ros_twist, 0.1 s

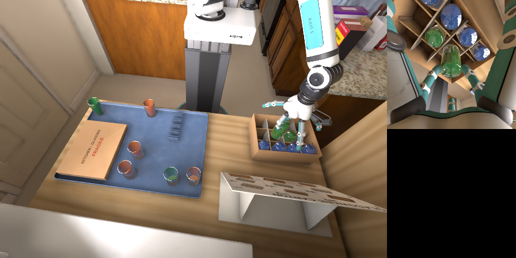R 510 378 964, 0 0 -100, -11 -99 0, 158, tips 0 -118 127, 111 -36 129, 18 24 153, -69 95 129, -31 -9 153. Base. Camera 986 47 1552, -56 -6 -83, -14 99 2

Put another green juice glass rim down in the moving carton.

twist: {linear: {x: 0.000, y: 0.000, z: 0.000}, angular: {x: 0.00, y: 0.00, z: 0.00}}
gripper: {position: 0.158}
thumb: {thumb_x: 0.000, thumb_y: 0.000, thumb_z: 0.000}
index: {index_x: 0.000, index_y: 0.000, index_z: 0.000}
middle: {middle_x: 0.000, middle_y: 0.000, middle_z: 0.000}
ring: {ring_x: 0.000, ring_y: 0.000, ring_z: 0.000}
little: {little_x: 0.000, little_y: 0.000, little_z: 0.000}
cmd_vel: {linear: {x: 0.000, y: 0.000}, angular: {z: 0.00}}
